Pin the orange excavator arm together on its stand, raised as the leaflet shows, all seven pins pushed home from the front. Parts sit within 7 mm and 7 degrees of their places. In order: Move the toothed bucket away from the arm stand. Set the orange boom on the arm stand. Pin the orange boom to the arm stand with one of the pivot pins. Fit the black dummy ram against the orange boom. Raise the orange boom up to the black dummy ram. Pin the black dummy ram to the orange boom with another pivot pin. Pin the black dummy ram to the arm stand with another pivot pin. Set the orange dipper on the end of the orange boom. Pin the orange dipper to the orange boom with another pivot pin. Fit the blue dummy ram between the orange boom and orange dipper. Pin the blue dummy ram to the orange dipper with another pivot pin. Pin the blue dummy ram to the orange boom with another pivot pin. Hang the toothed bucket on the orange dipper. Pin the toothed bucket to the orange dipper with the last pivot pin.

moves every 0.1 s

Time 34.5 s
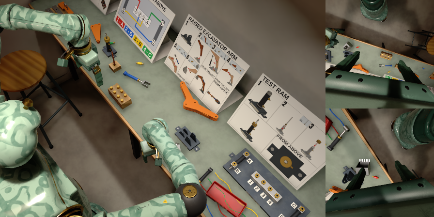C557 R492782379500600500405500468084e516707313 L434709426500600499431500573110e363659439

B528524470
B528524471
B527524472
B525523473
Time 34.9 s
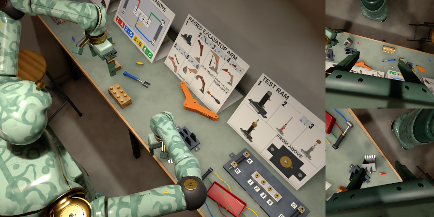C557 R498782386500600500403500476084e517707318 L445709438500600499438500578110e376659458

B524521474
B523520476
B522519477
B520517479
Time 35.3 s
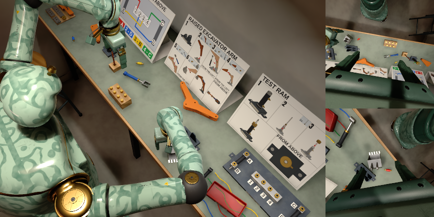C557 R503782391500600500401500483084e518707322 L454709446500600499443500582110e388659472

B517515482
B515513484
B513511486
B510509489
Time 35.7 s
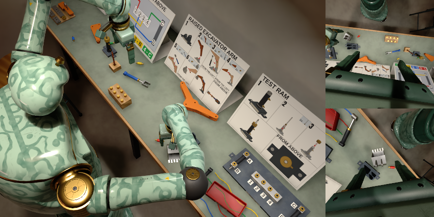C557 R508782394500600500401500488084e518707324 L462709452500600499448500585110e396659481

B508507492
B505505495
hold
hold
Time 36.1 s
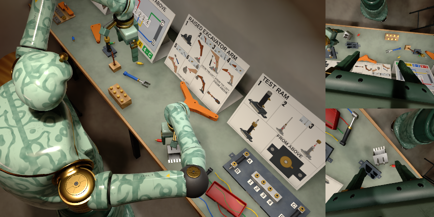C557 R510782396500600500400500490084e519707326 L465709454500600499450500587110e399659484

hold
hold
hold
R499508501500500500497
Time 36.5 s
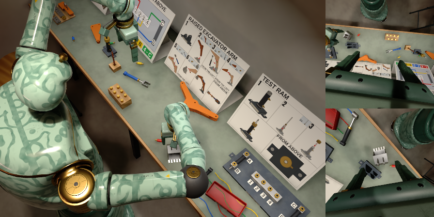C557 R510782396500600500400500490084e519707326 L465709454500600499450500587110e399659484

R498517502500500500494
R498526503
R498531504501500500500
R498528504
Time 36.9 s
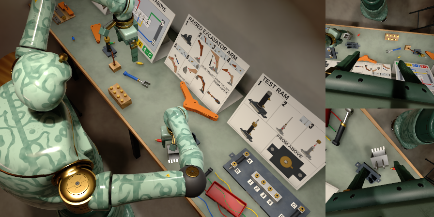C557 R509793397500600500400500491078e518714328 L465709454500600499450500587110e399659484

R498520503
R499511501
R500503500500500500497
hold
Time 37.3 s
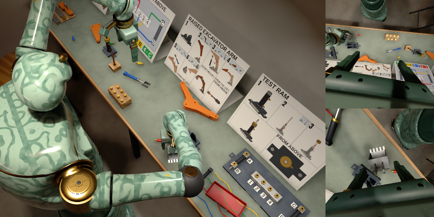C557 R509799398500600500400500490078e517718329 L465709454500600499450500587110e399659484

hold
hold
hold
R499505500501500500500
R499511500
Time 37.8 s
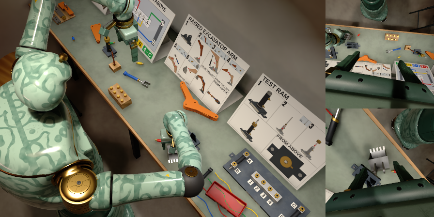C557 R509800398500600501400500490075e517719329 L465709454500600499450500587110e399659484

R499515500501501500497
R499517500
R500519499
R500517500
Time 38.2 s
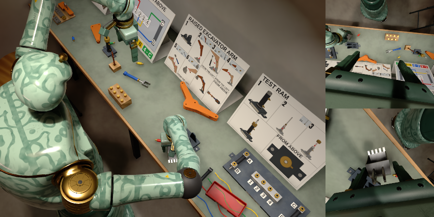C557 R509807398500600502400500491072e516724330 L465709454500600499450500587110e399659484

R499511500
hold
hold
R500499500500500500460
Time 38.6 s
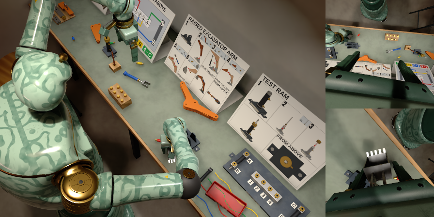C557 R508810398500600502400500491072e515725330 L465709454500600499450500587110e399659484

R500499500500500500460
R500499500500500500460
R500499500500500499490
R500499500500500499490
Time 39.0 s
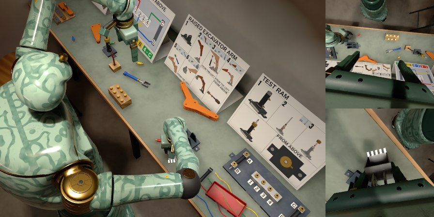C557 R509810398500600501400500491055e515725330 L465709454500600499450500587110e399659484

R499500500500500500490
hold
hold
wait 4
R500489499
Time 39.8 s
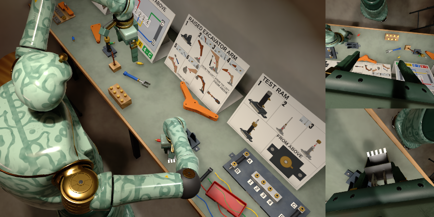C557 R508810398500600501400500491055e515725330 L465709454500600499450500587110e399659484

R499479503500499500500
R496477519500494500500
R492480535499489500500
R490486547499486500500
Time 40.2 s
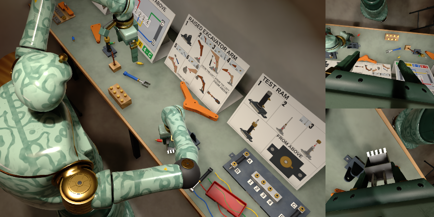C557 R506801408500600501402500480055e515721337 L465709454500600499450500587110e399659484

R489492552499484499500
R488496553500484499500
R488495552500484500500
R491496542500487500500
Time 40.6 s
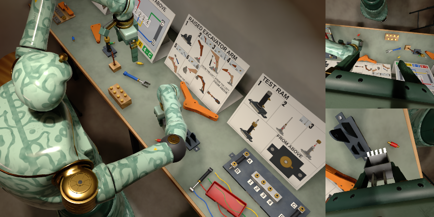C557 R501799431499600499410499457055e505723359 L465709454500600499450500587110e399659484

R493497532501490499500
R496498517501495499500
hold
hold
